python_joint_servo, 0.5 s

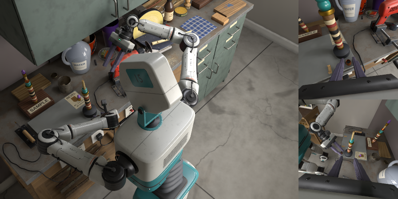R joints 117 58 -99 87 -42 79 126, 489 -194 256, 5 66 -75, 100 -8 0, 44. L joints 92 15 -107 125 -144 79 101, 442 -40 36, 66 -25 -71, -35 -94 1, 33. Torso joints 348. Base. Camera -377 598 1436, 38 -50 -78, -78 -63 2
right.servo_j([2.037, 1.010, -1.730, 1.521, -0.741, 1.386, 2.191])
right.gripper.move(0.044)
left.servo_j([1.613, 0.259, -1.873, 2.179, -2.509, 1.385, 1.766])
left.gripper.move(0.033)
torso.move(0.348)
base.move(0.000, 0.000, 0.000)

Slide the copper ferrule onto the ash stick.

left.servo_j([1.598, 0.259, -1.884, 2.167, -2.528, 1.375, 1.765])
left.gripper.move(0.000)
